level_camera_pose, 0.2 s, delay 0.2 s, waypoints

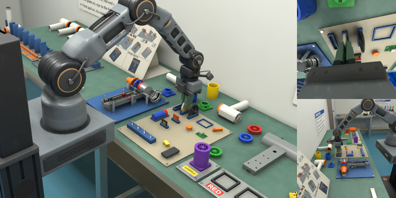R 184 735 1341, 0 100 0, 64 0 -77, 5. Base. Camera 787, 2 48 88, 100 -4 0
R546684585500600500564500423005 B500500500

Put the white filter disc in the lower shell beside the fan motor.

R546680585500600500564499423005
